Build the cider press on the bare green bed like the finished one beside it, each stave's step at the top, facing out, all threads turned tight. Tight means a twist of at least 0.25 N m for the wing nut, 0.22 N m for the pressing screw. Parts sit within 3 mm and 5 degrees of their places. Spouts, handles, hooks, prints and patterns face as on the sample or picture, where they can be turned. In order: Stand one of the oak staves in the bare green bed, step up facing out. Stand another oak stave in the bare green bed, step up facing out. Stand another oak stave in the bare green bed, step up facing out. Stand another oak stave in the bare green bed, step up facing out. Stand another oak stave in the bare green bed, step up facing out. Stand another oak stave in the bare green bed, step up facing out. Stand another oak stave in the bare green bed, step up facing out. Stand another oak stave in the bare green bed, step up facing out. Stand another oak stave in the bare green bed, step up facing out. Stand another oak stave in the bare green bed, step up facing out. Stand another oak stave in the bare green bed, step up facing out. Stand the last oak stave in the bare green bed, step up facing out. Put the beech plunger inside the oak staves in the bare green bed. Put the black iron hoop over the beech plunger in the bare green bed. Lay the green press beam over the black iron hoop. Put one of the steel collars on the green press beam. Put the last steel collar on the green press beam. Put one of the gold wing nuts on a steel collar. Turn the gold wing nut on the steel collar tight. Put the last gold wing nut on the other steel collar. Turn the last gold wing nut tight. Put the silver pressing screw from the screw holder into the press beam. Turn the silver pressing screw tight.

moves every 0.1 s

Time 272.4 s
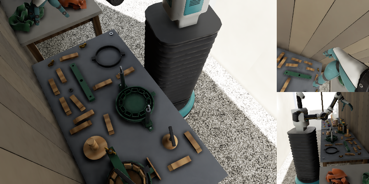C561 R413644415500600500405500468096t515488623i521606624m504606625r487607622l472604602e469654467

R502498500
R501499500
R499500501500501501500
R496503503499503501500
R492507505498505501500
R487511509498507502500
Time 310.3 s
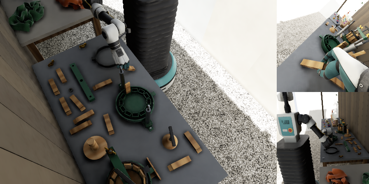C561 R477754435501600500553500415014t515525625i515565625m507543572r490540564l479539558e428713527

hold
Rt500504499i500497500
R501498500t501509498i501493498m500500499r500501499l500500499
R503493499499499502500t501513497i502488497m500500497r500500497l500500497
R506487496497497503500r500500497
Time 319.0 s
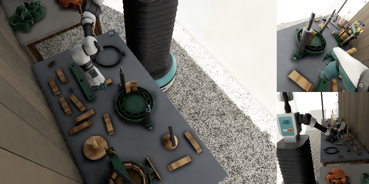C561 R446748399507600506559501419022t515521624i515573626m506544574r490541566l479539559e429698495

R468529526503513493500
R476525524502510495500
R485518518501506497500
R491513512
R496508506500501500500
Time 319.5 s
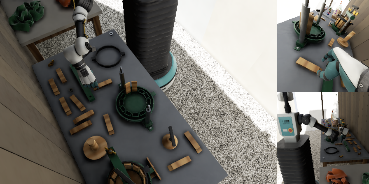C561 R435759409516598508546500411022t515521624i515573626m506544574r490541566l479539559e420695504

R499505503
R501502502
hold
hold
hold
R502503501
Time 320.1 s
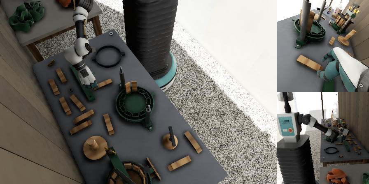C561 R435761410516598508546500411022t515521624i515573626m506544574r490541566l479539559e420696505

R502508502
R502513502
R501514501
R502513501
R502511502
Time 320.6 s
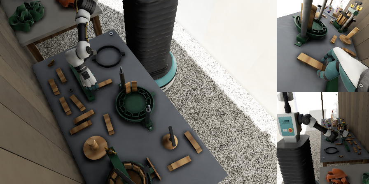C561 R435767410516598509546500411022t515521624i515573626m506544574r490541566l479539559e424700504

R502506502
hold
hold
Rt500504500i500494499
hold
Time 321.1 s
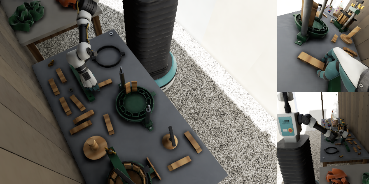C561 R435770410516598508546500411019t515523624i515570625m506544574r490541566l479539559e425701504

Rt500504500i500494500
Rt500504500i500496500
Ri500496500
Rt500499500i500499500
R500497501t500500499i500498500m500500499
R500489500501500498500t500502500i500497500m500500498r500500499l500500499
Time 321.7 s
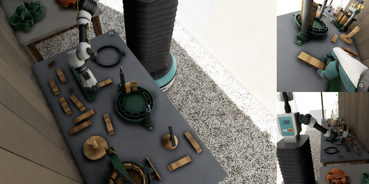C561 R435769410516598509546500411015t515525624i515566626m506544574r490541566l479539559e424700504

R499481500502500495500
R499471500504500492500r500500498
R499467500505500489500m500500499
R499465500506500488500
R499467499507500487500
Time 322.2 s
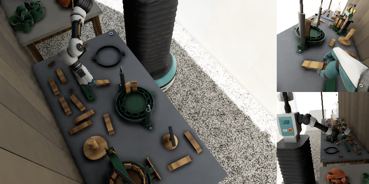C561 R435756410531594516546500411014t515525625i515566626m506544572r490541564l478539558e420693501

R499475500506500489500
R500482500504500491500
R500491501503500495500
hold
hold
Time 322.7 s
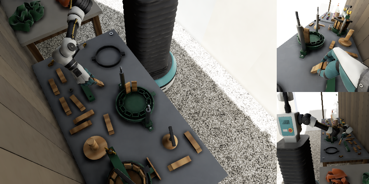C561 R435750410541589521546500411014t515525625i515566626m506544572r490541564l478539558e421690496

R501498502
hold
Rt500506498i501494498l501500499
Rt501511498i502489497m500500497r500501498l501500498
R502495500t501514497i502487496r500500497
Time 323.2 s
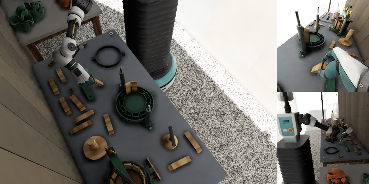C561 R435750410540589521546501411013t515526624i515565625m506544571r490541563l479539557e421690497

R504488498500501501500t501513497m500500497l500500498
R507482494501505502500t501514496i502487496m500500497r500500497l500500498
R511479491503510504500m500500497l500501498
R515479489503515505500m500500497r500501497l501501498
R517479488503517505500
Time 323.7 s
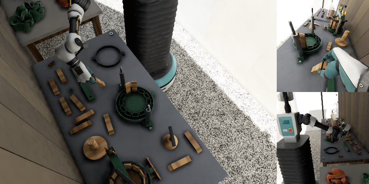C561 R438743406539590519535505407012t515527624i516565625m506544566r490541559l479540554e419689498

R516480489502518505500t501513497m500500497r500501497l500501498
R516480490502519505500
R516481492501520505500
R517480492501520505500i501487496m500501499r499501499l500501499
R517481493501519506500
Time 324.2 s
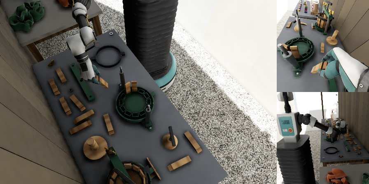C561 R446734400535593509501510400013t515527624i515564625m506544563r490542556l478542551e418691501

R517479493501519506500
R517478495500519506500
R518477495499519506500
R519476496499519507500
R519475497500519507500
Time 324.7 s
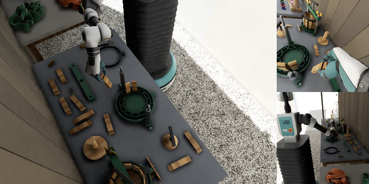C561 R454724397527596499469508405013t515527624i515564625m506545563r489543556l478542551e429700497

R519474499500518507500
R520473500499518507500
R519474500499515507500
R517477500500510505500
R512485500501505503500
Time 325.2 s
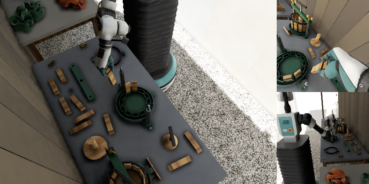C561 R462713396516598493446503416013t515527624i515564625m506545563r489543556l478542551e452708488

R506492500
hold
hold
R500498502
hold
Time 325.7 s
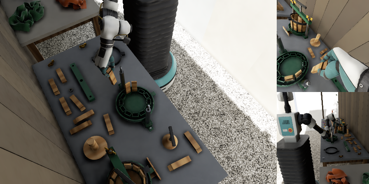C561 R463712396516599493445503416013t515527624i515564625m506545563r489543556l478542551e455708486

B505500500
B515501500
B526502500
B534503501
B540503501
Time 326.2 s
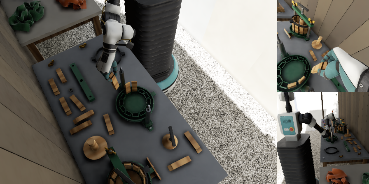C561 R468712387516599493446503416013t515527624i515564625m506545563r489543556l478542551e459708478

B545503501
B546503500
R500498501 B543503501
B538503501
B530503501
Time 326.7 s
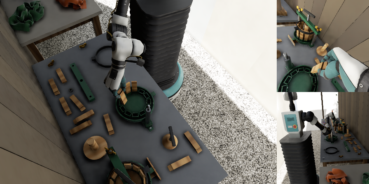C561 R478712366516599494446503416013t515527624i515564625m506545563r489543556l478542551e469708458

B520502500
B510501500
hold
hold
hold
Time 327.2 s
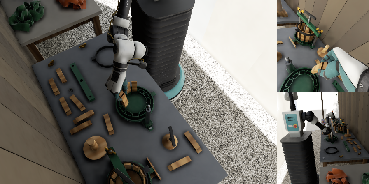C561 R479712364516599493446503416013t515527624i515564625m506545563r489543556l478542551e471708454

hold
hold
hold
hold
hold
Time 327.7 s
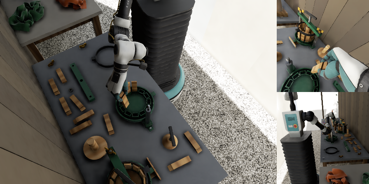C561 R480712363516599493446503416013t515527624i515564625m506545563r489543556l478542551e472708453

hold
R501502501e498503500
R501511501e498512499
R501521501e497522499
R501528501e496528500
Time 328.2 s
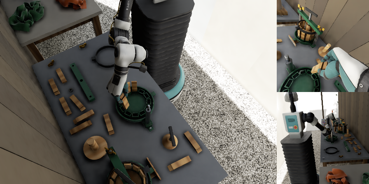C561 R480717363516599494446503416013t515527624i515564625m506545563r489543556l478542551e471712454

R500527501500500500500e495527500
R501524501e495525499
R501517502e494523497
R501507502e495516495
hold
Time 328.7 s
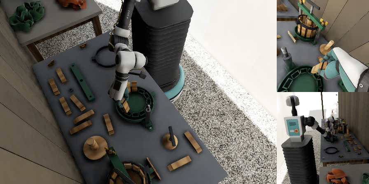C561 R480728363516599494446503416013t515527624i515564625m506545563r489543556l478542551e470724453

hold
hold
hold
hold
R507498500500501500500
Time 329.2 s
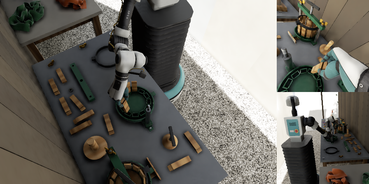C561 R480728363516599494446503416013t515527624i515564625m506545563r489543556l478542551e470724452

R514497499500504501500
R522496499500508503500
R527496499501513505500
R530497499502516505500
R531497499502518505500
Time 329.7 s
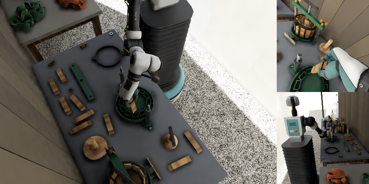C561 R491727362509599493431501427013t515527624i515564625m506545563r489543556l478542551e490726448

R529499499503518506500
R528501500503518506500
R525505501503516505500
R520509502502513504500t502514496i502488497
R512511503502508503500
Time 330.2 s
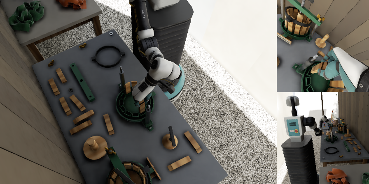C561 R502729362500600496415498448013t515527624i515565625m506545563r489543556l478542551e511721446

R505511503501504501500
R501508503
R500506503
hold
hold
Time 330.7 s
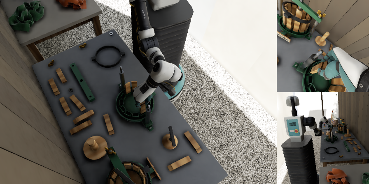C561 R503733363499600497414498449012t516528624i515565626m506545563r489543556l478542551e512723447

hold
R501501502499500501500
R501504502499499502500
R501507502
R501506502500499502500
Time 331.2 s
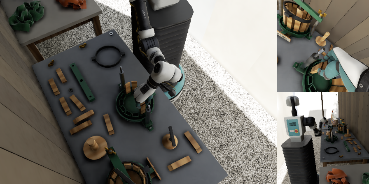C561 R503735363497600496414496448012t516528624i515565626m506545563r489543556l478542551e512724448

R501505502
R501505501
R501507501
R500509501
R500509502
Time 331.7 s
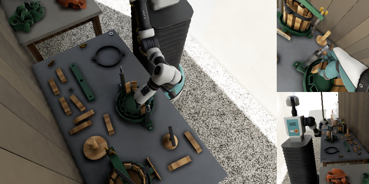C561 R503740363496600497415495448012t516528624i515565626m506545563r489543556l478542551e512725450

R500508501t500513497i502486496
R501505501
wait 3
Rt501510498i502490498
Rt500503499i500496499
Rt500499500i500501500
